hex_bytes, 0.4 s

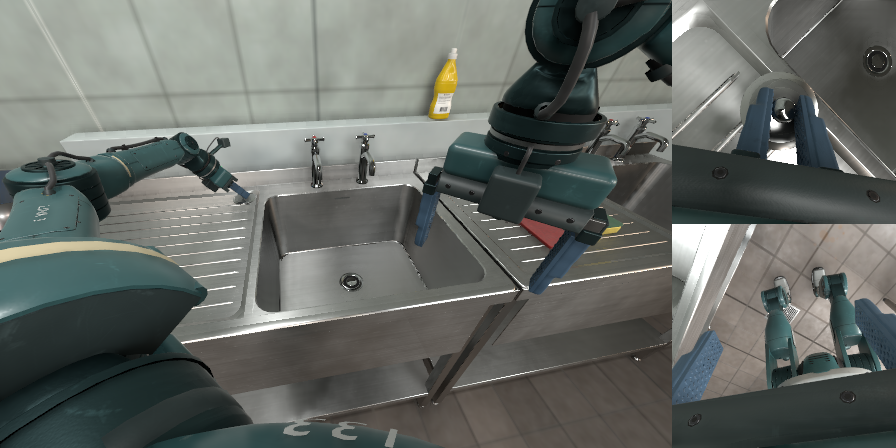R 155 199 197, 0 100 0, 82 0 -58, 110. L -291 404 673, 41 83 38, 69 -1 -72, 19. Camera 1379, 0 62 79, 100 0 0

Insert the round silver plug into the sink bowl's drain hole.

800800800800800800000941AD78AF86B7E9746FFF
